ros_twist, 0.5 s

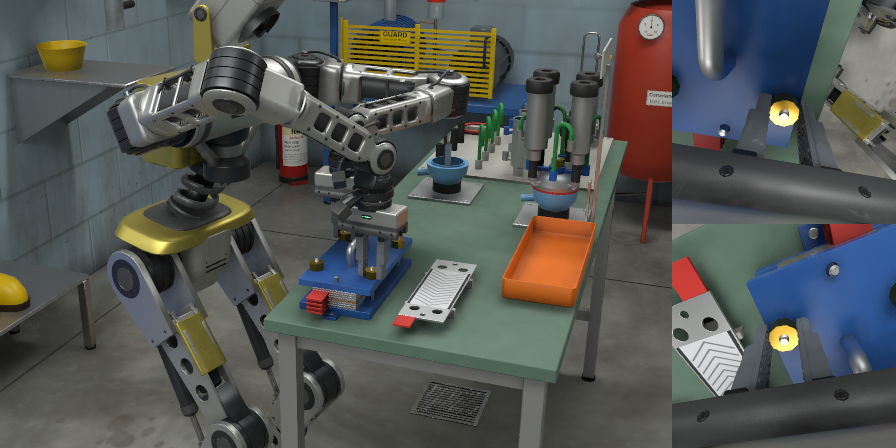R 411 -38 58, 0 0 -100, -99 -16 0, 24. L 269 77 59, 0 0 -100, -97 -26 0, 24. Base. Camera 1244 -1231 708, -57 74 -36, 80 61 0

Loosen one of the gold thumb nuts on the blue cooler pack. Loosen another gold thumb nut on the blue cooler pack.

right_twist: {linear: {x: -0.001, y: 0.000, z: 0.000}, angular: {x: 0.00, y: 0.00, z: 2.23}}
right_gripper: {position: 0.000}
left_twist: {linear: {x: 0.002, y: 0.001, z: 0.000}, angular: {x: 0.01, y: 0.00, z: 2.23}}
left_gripper: {position: 0.000}
cmd_vel: {linear: {x: 0.000, y: 0.000}, angular: {z: 0.000}}
